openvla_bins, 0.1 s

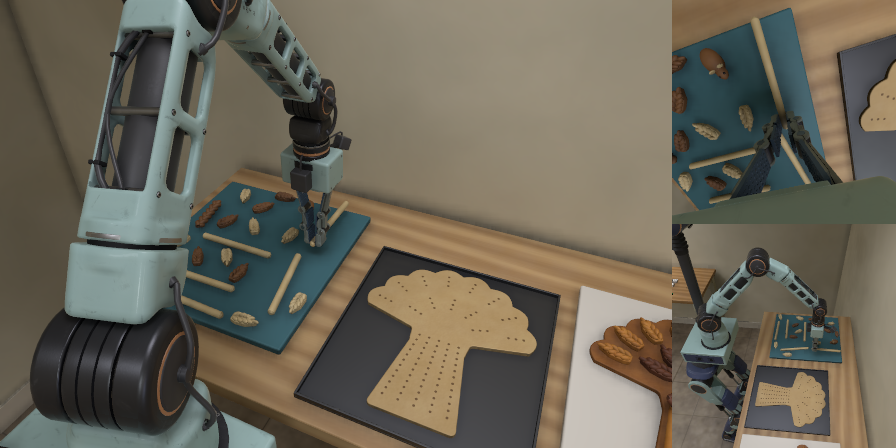R -40 19 996, 1 79 61, 90 26 -36, 12. Base. Camera 674, -1 -80 -60

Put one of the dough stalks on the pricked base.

133 131 118 128 128 128 20 128 128 128
